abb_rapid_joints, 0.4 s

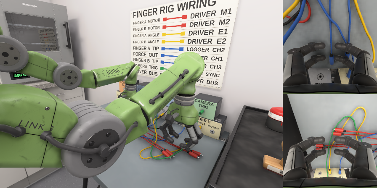R joints 7 -14 57 69 122 145 26, 478 -243 59, 0 0 -100, 1 100 0, 21, tips 19 -18 131, 18 18 131, -18 18 131, -18 -18 131. L joints -10 27 21 46 136 118 63, 608 127 0, -1 8 -100, -6 99 8, 21, tips 19 18 131, 18 -19 130, -18 -18 131, -18 19 130. Torso joints 728. Base. Camera 86 -402 370, 73 61 -32, 65 -76 1
T_ROB_R: MoveAbsJ [6.6,-14.0,56.8,68.9,122.2,145.3,25.9], vmax, fine, tool0;
T_ROB_R: g_MoveTo 20.7;
T_ROB_R: Set_thumb [18.7,-18.5,130.8];
T_ROB_R: Set_index [18.4,18.2,130.8];
T_ROB_R: Set_middle [-18.4,18.2,130.7];
T_ROB_R: Set_ring [-18.4,-18.3,130.6];
T_ROB_L: MoveAbsJ [-9.7,27.4,21.4,46.2,135.7,118.2,63.0], vmax, fine, tool0;
T_ROB_L: g_MoveTo 21.0;
T_ROB_L: Set_thumb [18.8,18.5,130.5];
T_ROB_L: Set_index [18.4,-18.5,130.2];
T_ROB_L: Set_middle [-18.4,-18.3,130.5];
T_ROB_L: Set_ring [-18.4,18.6,130.5];
Set_torso [728.3];
Set_base [0.0,0.0,0.0];

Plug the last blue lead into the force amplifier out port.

T_ROB_R: g_MoveTo 20.6;
T_ROB_R: Set_thumb [18.7,-18.7,131.0];
T_ROB_R: Set_index [18.4,18.7,130.8];
T_ROB_R: Set_middle [-18.4,18.0,130.6];
T_ROB_R: Set_ring [-18.4,-18.3,130.8];
T_ROB_L: MoveAbsJ [-8.6,26.7,21.1,47.7,140.7,117.1,62.9], vmax, fine, tool0;
T_ROB_L: g_MoveTo 20.9;
T_ROB_L: Set_thumb [18.2,18.5,131.1];
T_ROB_L: Set_index [18.4,-18.8,130.0];
T_ROB_L: Set_middle [-18.4,-18.9,130.6];
T_ROB_L: Set_ring [-18.4,18.4,130.4];
Set_base [0.2,0.0,0.0];
